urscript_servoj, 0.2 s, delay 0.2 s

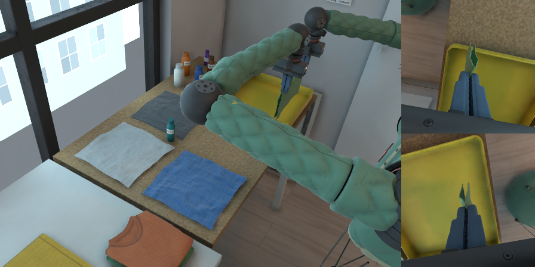R joints 98 84 -83 128 99 -101 -46, 543 -468 956, 1 0 -100, -100 1 -1, 2. L joints 99 4 -85 106 99 -93 12, 542 -260 956, 0 0 -100, 100 -1 0, 2. Torso joints 502. Base. Camera 225 941 1661, 38 -69 -62, -85 -52 6
servoj([1.7105, 1.4744, -1.4529, 2.2312, 1.7256, -1.7607, -0.7944]) # right
rq_move(250) # right
servoj([1.7200, 0.0654, -1.4795, 1.8430, 1.7334, -1.6205, 0.2037]) # left
rq_move(250) # left
set_torso([0.502])
set_base([0.000, 0.000, 0.0000])

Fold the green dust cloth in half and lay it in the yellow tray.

servoj([1.7033, 1.5390, -1.4465, 2.2176, 1.7152, -1.7691, -0.8735]) # right
rq_move(255) # right
servoj([1.7295, -0.0030, -1.4876, 1.7964, 1.7374, -1.6089, 0.2340]) # left
rq_move(253) # left
set_torso([0.501])
set_base([0.000, 0.000, -0.0001])
